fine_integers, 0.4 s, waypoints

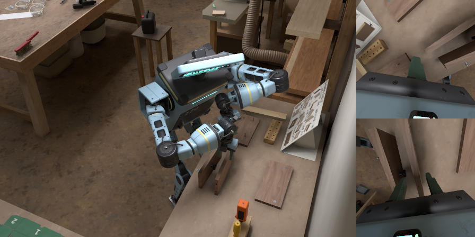R 432 -80 943, 0 0 -100, 86 51 0, 52. L 340 69 951, 33 19 -93, -29 -91 -29, 0. Base. Camera 1300 -910 2312, -62 40 -68, 58 81 -5
43172,-8014,94276,15504,27289,-16,5182,33966,6910,95092,-28222,4927,-4327,0,0,0,0

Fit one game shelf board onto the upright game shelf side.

43012,-7331,87102,15510,27289,17,5182,33966,6913,95081,-28224,4927,-4326,0,-1,9,1
